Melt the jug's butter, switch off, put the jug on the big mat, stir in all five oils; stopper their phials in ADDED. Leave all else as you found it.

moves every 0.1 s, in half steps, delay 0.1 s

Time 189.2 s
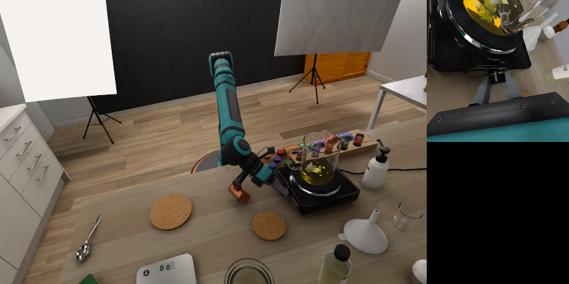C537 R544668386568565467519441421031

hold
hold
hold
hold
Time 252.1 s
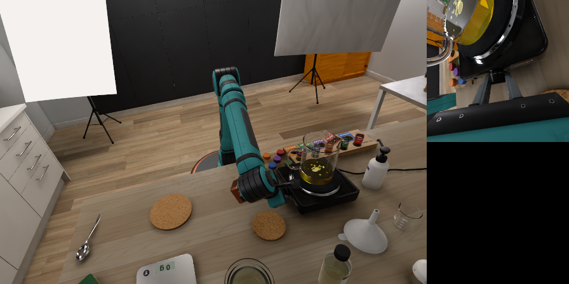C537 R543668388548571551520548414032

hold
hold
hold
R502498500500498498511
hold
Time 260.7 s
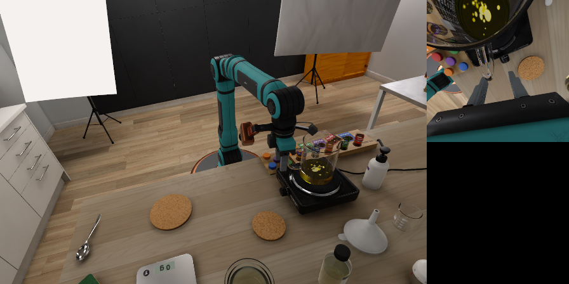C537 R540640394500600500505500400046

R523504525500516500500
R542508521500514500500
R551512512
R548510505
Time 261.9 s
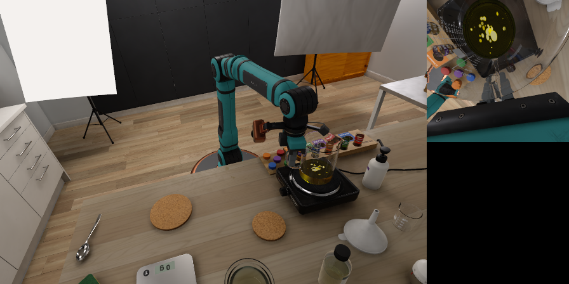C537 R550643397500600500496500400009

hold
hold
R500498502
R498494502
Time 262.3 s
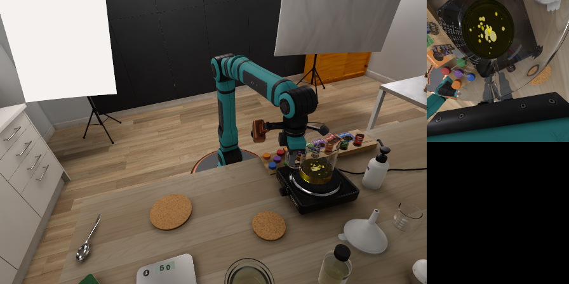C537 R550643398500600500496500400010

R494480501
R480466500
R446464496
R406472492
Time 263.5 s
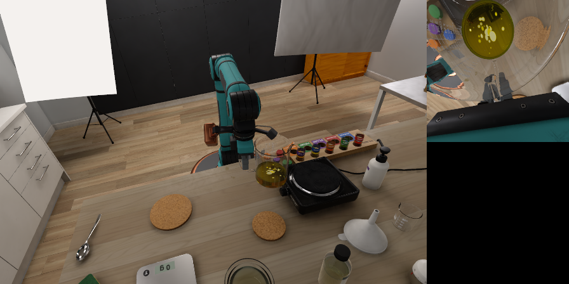C537 R507638393499600501498501400010

R369508487498498498500
R369510487
R369514485500498498500
R369516485500498498500
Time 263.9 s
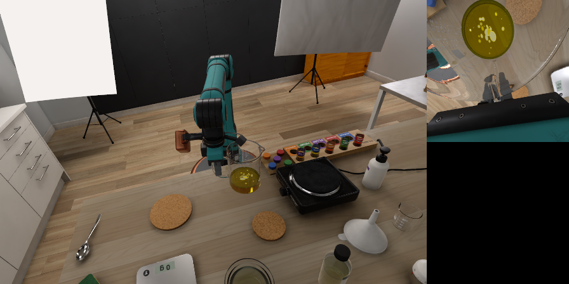C537 R481641390499600500500500400010

R369518485
R369518487498498498500
R371520488498498498500
R371522488
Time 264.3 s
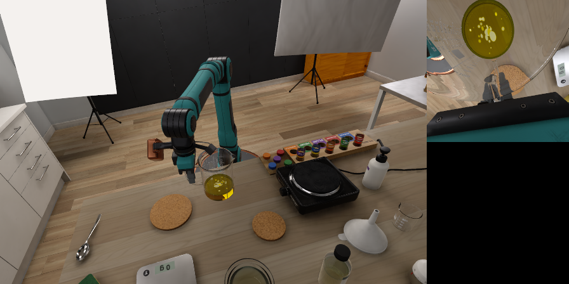C537 R458645387499600500502500400010

R373524488500498498500
R373528488500498498500
R373528486500496498500
R379530486
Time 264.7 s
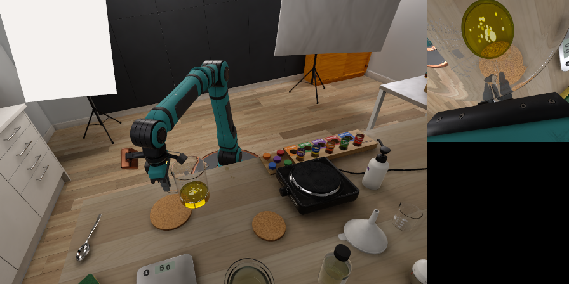C537 R435650385499600500503501400010

R398524491
R426518494
R460506498
R484500500
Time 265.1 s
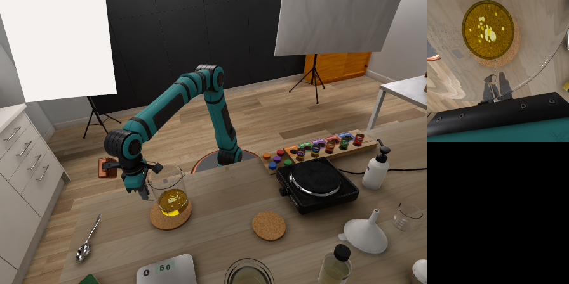C537 R418655383499600501504501400010

hold
hold
R502494502498500496500
hold
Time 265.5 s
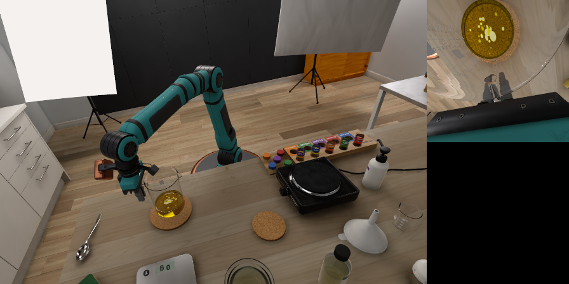C537 R417656383499600500504500400010

hold
R502502498
R503510494500500496500
R501516494
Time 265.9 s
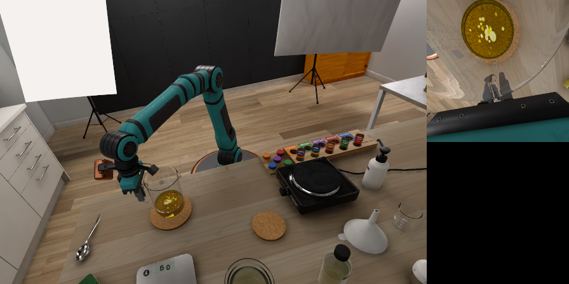C537 R416656382499600500504500400010

R500516496
R502514500
R502512502
R504506502
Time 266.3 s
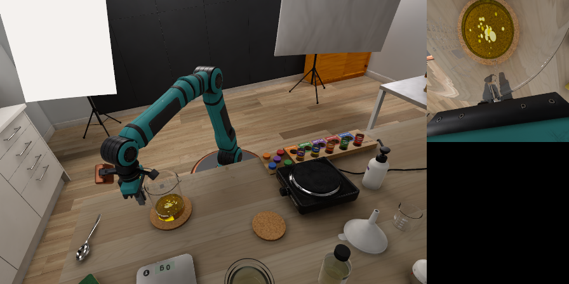C537 R416660381500600500504500400010

R502500502
hold
hold
R502500502500500500537
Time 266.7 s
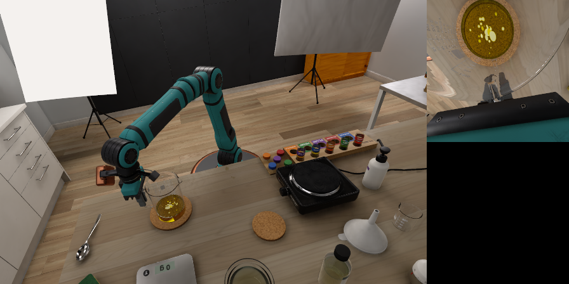C537 R416661381500600500504500400010

hold
hold
hold
R502486502
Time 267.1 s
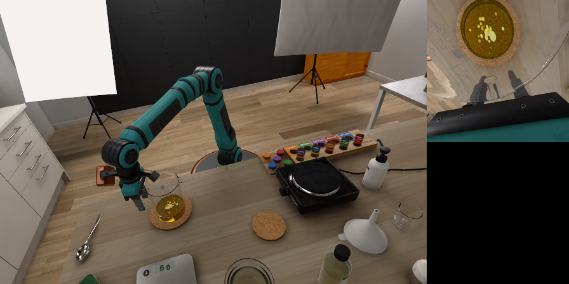C537 R417661381500600500504500400047

R502464502
R502432502
R502398502
R509376505498496502500
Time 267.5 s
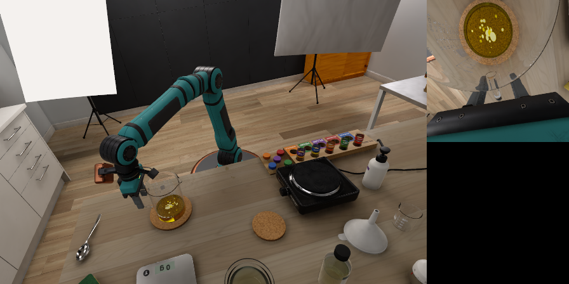C537 R417656381500600500504500400047

R525368511496492504500
R552384520491484507500
R583414531487474509500
R610450539483466512500
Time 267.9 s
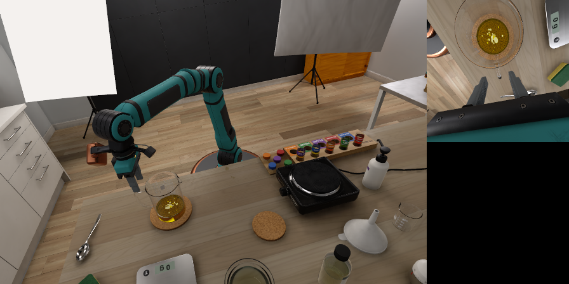C537 R422634383498600497510497401047

R622484544480462514500
R628506545480462514500
R628516545480462514500
R628520543480462514500
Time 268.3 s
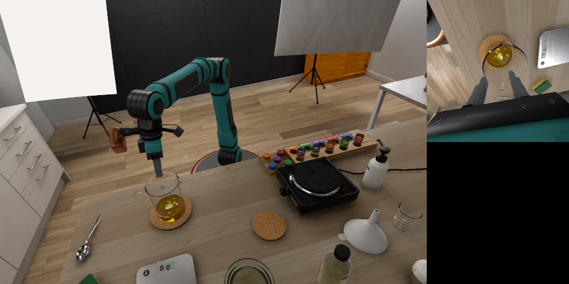C537 R443631390491598485533488406047

R630520543480462514500
R630520545478460514500
R630518545478460514500
R630518545478460514500
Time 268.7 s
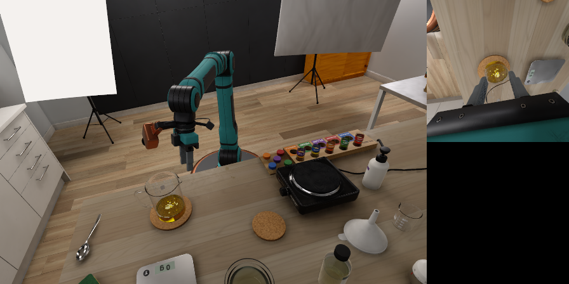C537 R462634396488595473552483417047

R630518543480462514500
R630518543480462514500
R632518543480462514500
R632518543480460514500
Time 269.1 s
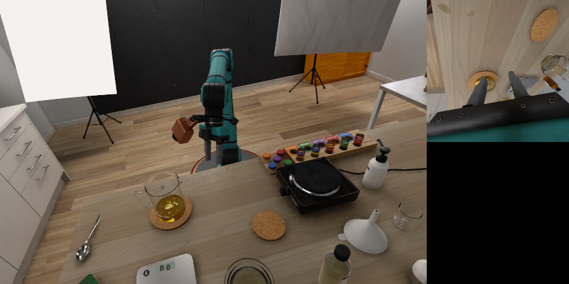C537 R488638404487589457574480436047

R632518543480460514500
R632518543481460512500
R632518545479460512500
R634518545481460512500
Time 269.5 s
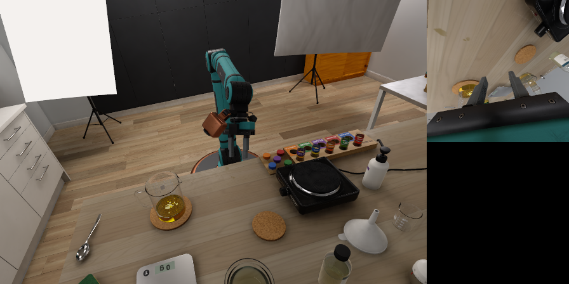C537 R511642412491582444589481458047

R634518545481460512500
R634518543481460512500
R634518543481460512500
R634518545480460514500
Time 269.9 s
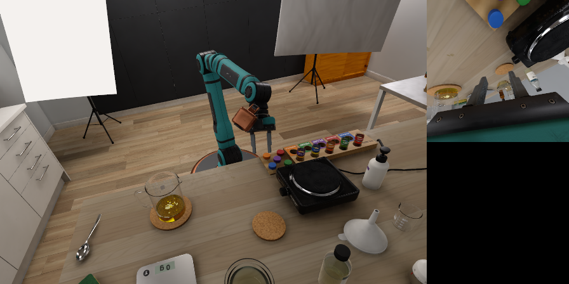C537 R534645419499574433597485483047

R636518545480460514500
R636516545480460514500
R636518545481460512500
R618522539483464510500
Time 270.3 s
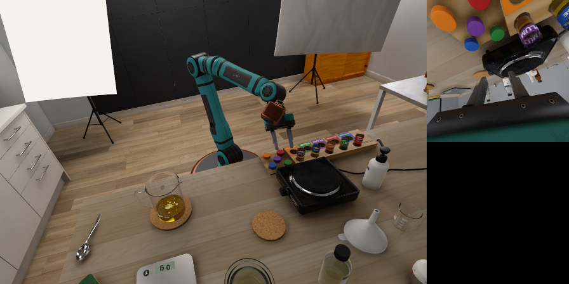C537 R557649427509566426600494507047

R587528530489474507500
R552526518494484503500
R525516509
hold
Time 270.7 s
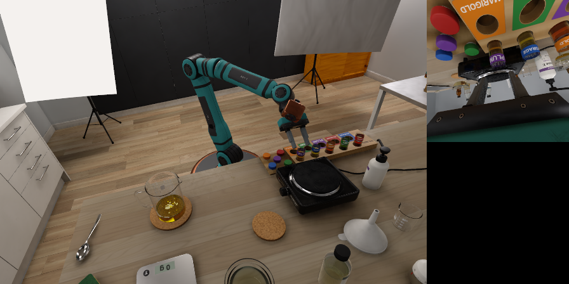C537 R572653431517562423598500522047

hold
hold
hold
hold
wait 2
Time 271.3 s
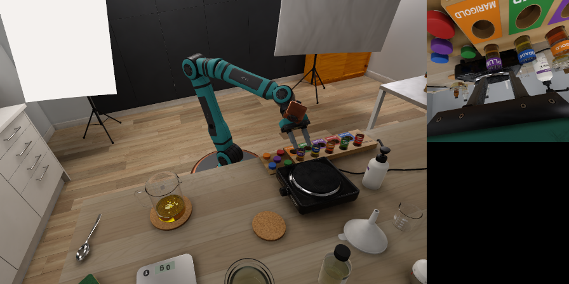C537 R572654432518562423597500523047

hold
R498508502
R498518502
R496534502
R498544502
R498544502
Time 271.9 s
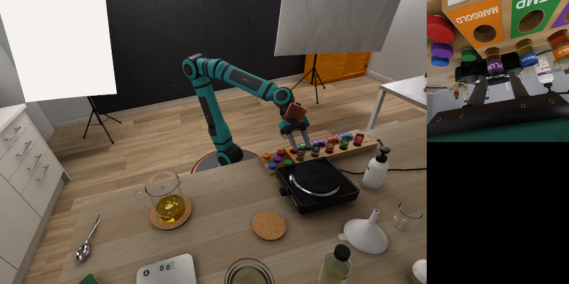C537 R572658432518562423597500523047

R498536502
R500518502
hold
hold
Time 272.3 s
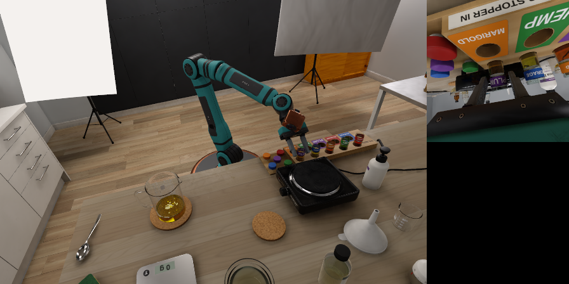C537 R572664431518562423597500523047

R500498502500500502460
R500498502500500502460
R500498502500500500460
hold
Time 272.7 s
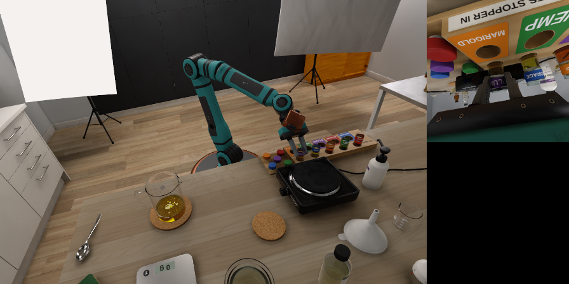C537 R572664431518562423597500523032

R498496502
R498478502
R494458501
R471438491
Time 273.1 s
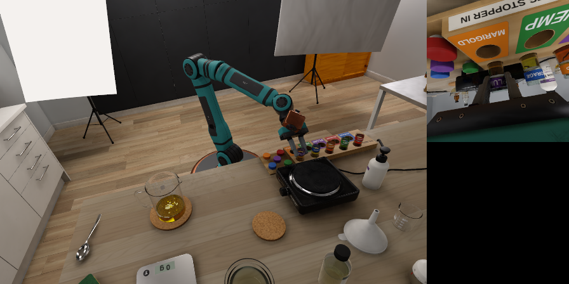C537 R572662431518562423597500523031

R442434477
R410440462
R392454454498502498500
R381462450499504494500
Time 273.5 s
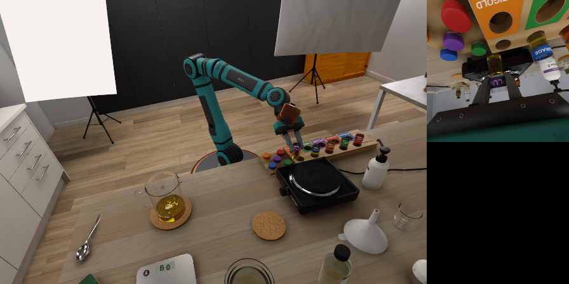C537 R562652427518562424597499523031

R377464450499506492500
R377466450499508490500
R377466448499510488500
R377468448500512486500
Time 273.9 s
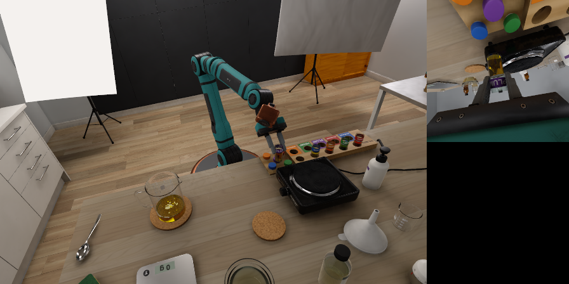C537 R541647418520561423598494520031

R377466448500514484500
R377466448500516480500
R377466448500516478500
R377468446501518476500
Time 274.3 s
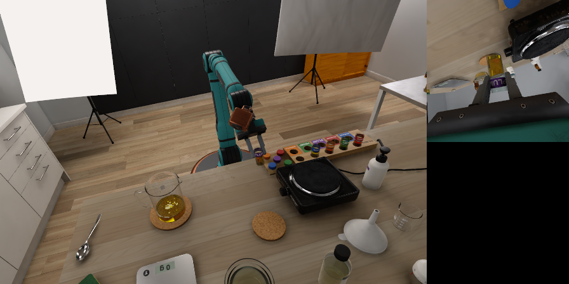C537 R522642410520560422598485514031

R377468446501518474500
R377468446501520470500
R377468448502522468500
R377468448502524466500
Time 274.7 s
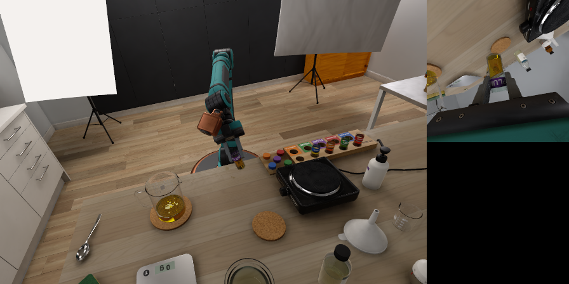C537 R499636399522557421594467502031

R377466448502524466500
R377466446502526464500
R377466446502526464500
R377468446500526464500
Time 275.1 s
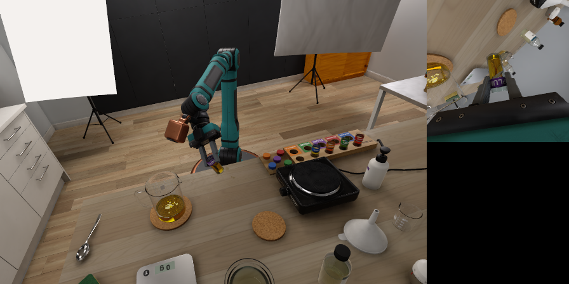C537 R477630390522553418584448489031

R379466448500524464500
R379466448500524464500
R385468451502522466500
R408486461501518472500
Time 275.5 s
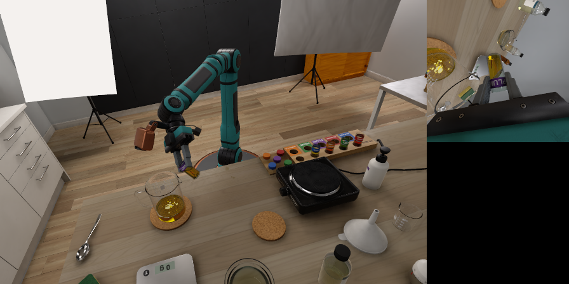C537 R456625380521549415568431477031

R438502475503516474500
R469508488509528453500
R488502499517544423500
R500498502523554406500
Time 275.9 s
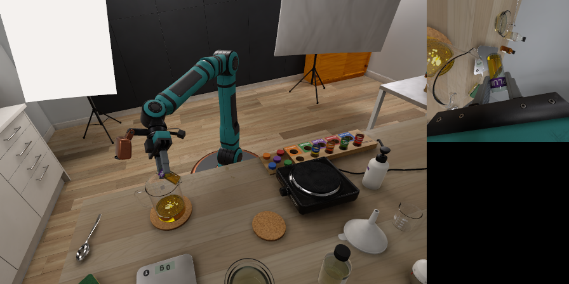C537 R445625376521547414546418466031

R502498502523554404500
R502498502522548414500
R502498502519542422500
R502498502518540428500
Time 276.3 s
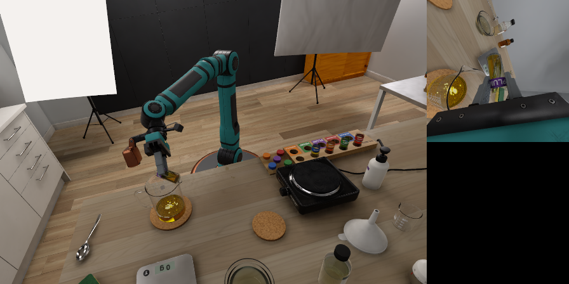C537 R445625376520547414484415450031

R502496502516538429500
R502496502516536431500
R502496504516534433500
R502498504515534437500
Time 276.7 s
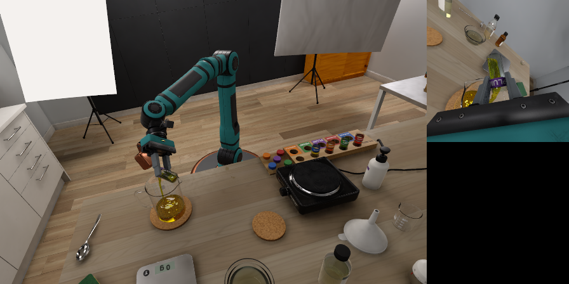C537 R445625376520547414439437451031

R502498502515532441500
R502496502514530445500
R502496502512526451500
R502496502508518467500
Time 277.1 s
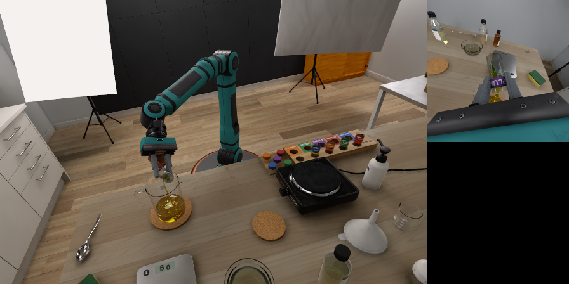C537 R445625376520547414414468462031

hold
hold
hold
hold
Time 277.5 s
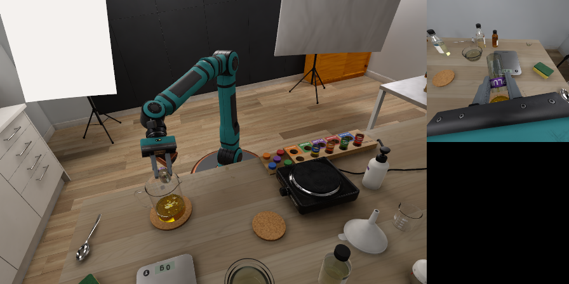C537 R445625376520547414408478466031

hold
hold
R502498504500502498500
hold
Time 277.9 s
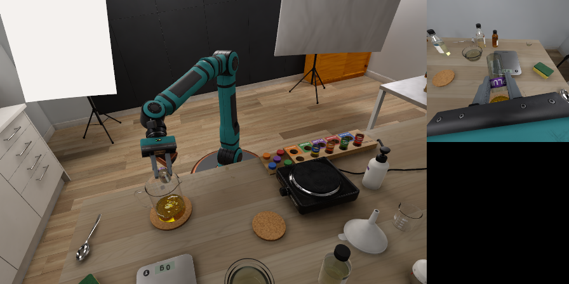C537 R445625376520547414408478466031

hold
hold
hold
R502496502490478539500
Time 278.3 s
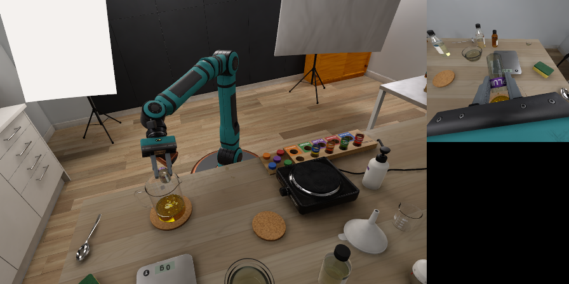C537 R445625376520547414408479467031

R502496502481456578500
R502496502474440608500
R500498502471438613500
R500498504471438615500
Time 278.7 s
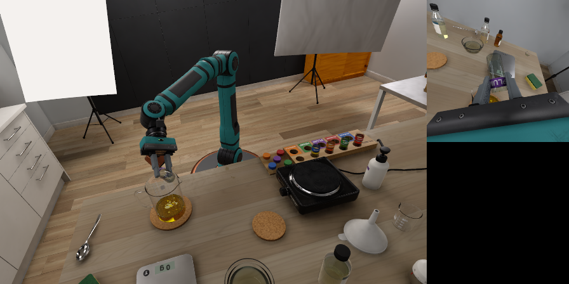C537 R445625376521547414438439451031

R502498504471438615500
R502496504471438617500
R506496505473440612500
R519500514481454582500
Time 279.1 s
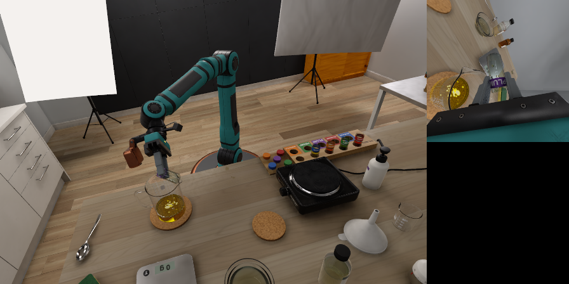C537 R445625376520547414513412455031

R539504527488470551500
R567510548494480534500
R591516565496480534500
R608520577496476538500
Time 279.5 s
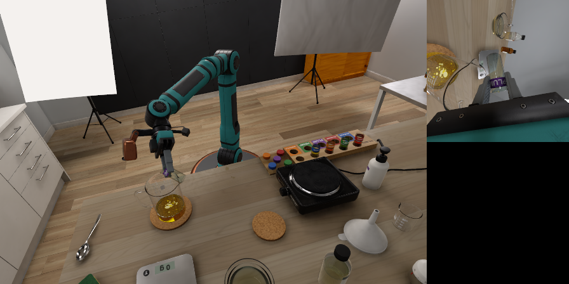C537 R452626381521548415550420467031

R614522579496474538500
R614524579498474538500
R612524579498474538500
R612522579498474538500
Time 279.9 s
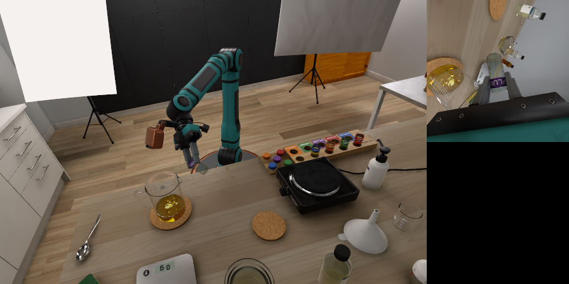C537 R472631394521551417571434477031

R612522579498474538500
R612522577498474536500
R614524575496476536500
R615522571496478534500
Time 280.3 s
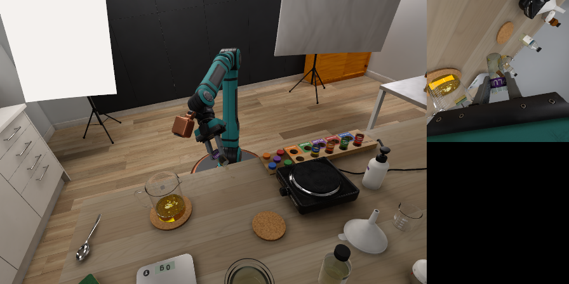C537 R492635407521555419587452491031

R615522569497478530500
R611520565499480526500
R608520562499482524500
R602518556500484522500
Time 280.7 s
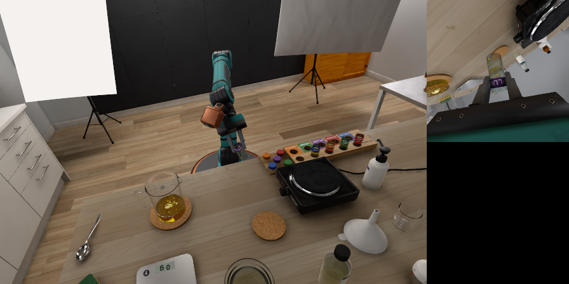C537 R510639417521557421595468501031

R599518551498486520500
R599518547498488518500
R600518545498488516500
R600518545500488514500
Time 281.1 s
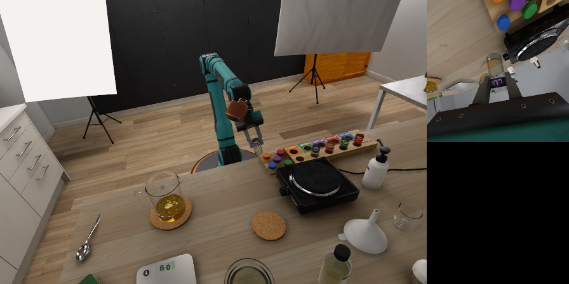C537 R529643428519559421598483511031

R600520543501490512500
R602520542501490512500
R604520540501492512500
R608520538501492510500
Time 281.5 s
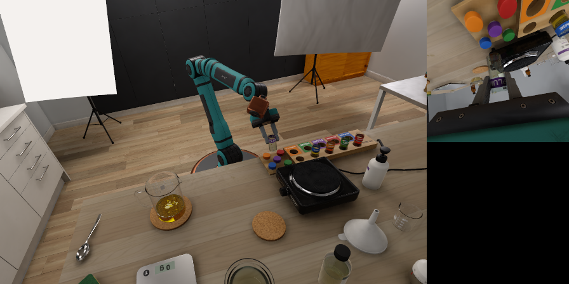C537 R547646435519560422598491517031

R614520539501492510500
R620522540501494508500
R626522540499494506500
R630522541500496504500
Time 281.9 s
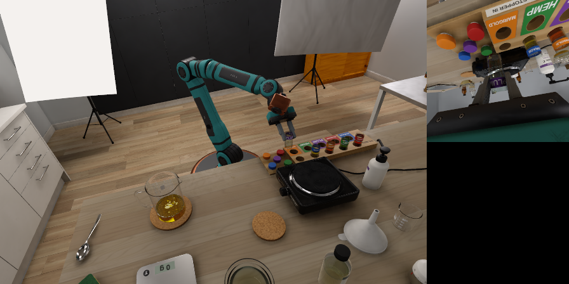C537 R566650442518561423598497521031

R632522539502496504500
R635522537
R629522533
R608520528500500500500
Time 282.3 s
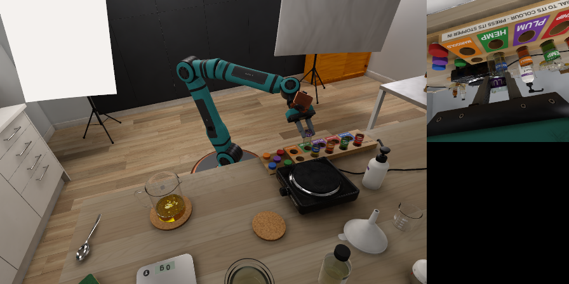C537 R589654449518561423597500523031

R580514521
R545506513
R519502506
hold
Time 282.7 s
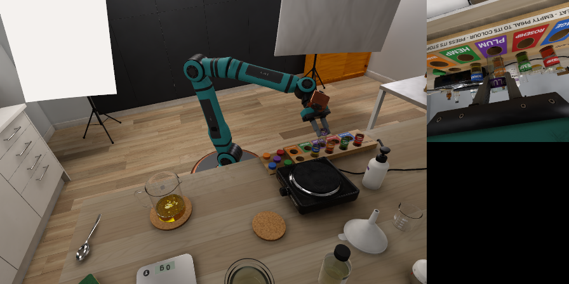C537 R602656452518561423597500523031

hold
hold
hold
hold
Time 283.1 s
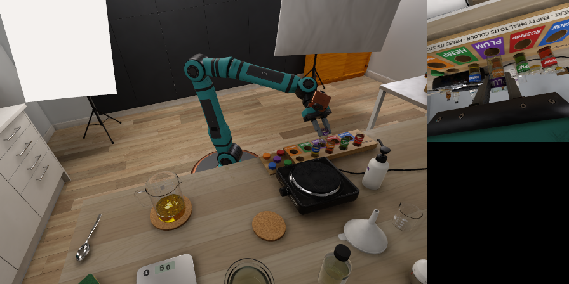C537 R603656452518561423597500523031

hold
hold
hold
hold
